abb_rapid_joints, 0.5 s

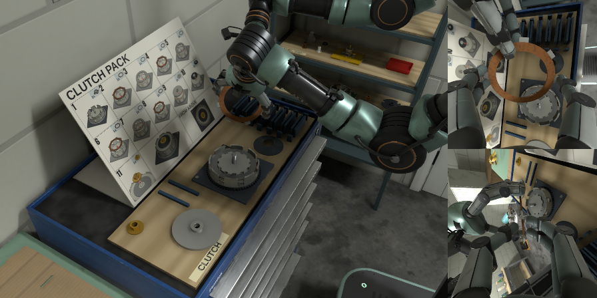R joints 46 -10 46 51 -95 84, 599 56 194, -16 83 -53, 21 -49 -84, 12, tips 0 -15 145, 12 14 147, -12 14 146. L joints 26 -3 91 25 -101 1, 586 107 171, 22 -47 -85, -95 7 -29, 112, tips 0 66 146, 12 -65 147, -12 -61 147. Torso joints 943. Base. Camera 302 886 757, 29 -69 -67, -92 -40 1
T_ROB_R: MoveAbsJ [46.2,-10.1,46.1,51.2,-94.6,83.6], vmax, fine, tool0;
T_ROB_R: g_MoveTo 11.6;
T_ROB_R: Set_thumb [0.0,-14.8,145.5];
T_ROB_R: Set_index [11.5,14.0,146.8];
T_ROB_R: Set_middle [-11.5,13.7,146.2];
T_ROB_L: MoveAbsJ [25.5,-3.4,91.4,25.3,-100.6,1.0], vmax, fine, tool0;
T_ROB_L: g_MoveTo 112.3;
T_ROB_L: Set_thumb [0.0,66.1,146.3];
T_ROB_L: Set_index [11.5,-65.2,146.6];
T_ROB_L: Set_middle [-11.5,-61.3,147.1];
Set_torso [942.5];
Set_base [0.0,0.0,0.0];

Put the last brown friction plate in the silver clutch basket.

T_ROB_R: MoveAbsJ [41.5,-5.8,58.9,53.5,-102.1,83.5], vmax, fine, tool0;
T_ROB_R: g_MoveTo 11.9;
T_ROB_R: Set_thumb [0.0,-15.1,145.5];
T_ROB_R: Set_index [11.5,14.2,146.8];
T_ROB_R: Set_middle [-11.5,13.8,146.2];
T_ROB_L: MoveAbsJ [25.5,-3.5,91.5,24.8,-101.0,1.0], vmax, fine, tool0;
T_ROB_L: g_MoveTo 97.6;
T_ROB_L: Set_thumb [0.0,54.5,148.4];
T_ROB_L: Set_index [11.5,-53.9,148.6];
T_ROB_L: Set_middle [-11.5,-56.4,147.8];
Set_base [-0.1,0.2,0.0];
